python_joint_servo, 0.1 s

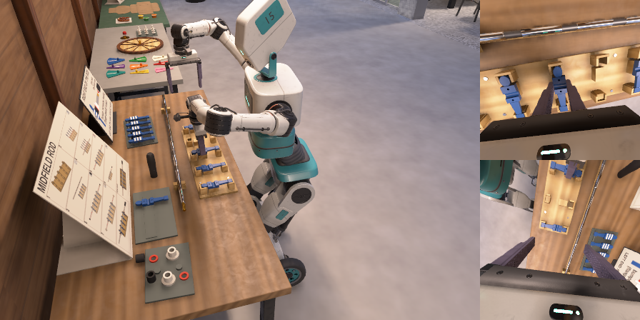R joints 136 38 -107 95 -53 100 -47, 414 -188 259, 0 0 -100, 98 21 0, 128. L joints 113 29 -108 115 -70 68 85, 368 53 56, -4 -15 -99, 12 -98 14, 31. Torso joints 288. Base. Camera 382 1447 994, -11 -80 -59, -99 15 -2
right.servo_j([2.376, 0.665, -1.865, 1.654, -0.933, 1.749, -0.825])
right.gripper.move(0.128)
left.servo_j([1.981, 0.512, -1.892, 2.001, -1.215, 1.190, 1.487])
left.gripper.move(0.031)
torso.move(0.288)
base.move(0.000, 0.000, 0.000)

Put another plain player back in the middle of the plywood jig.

right.servo_j([2.375, 0.664, -1.865, 1.654, -0.934, 1.748, -0.825])
left.servo_j([2.007, 0.512, -1.920, 2.043, -1.260, 1.153, 1.531])
left.gripper.move(0.000)
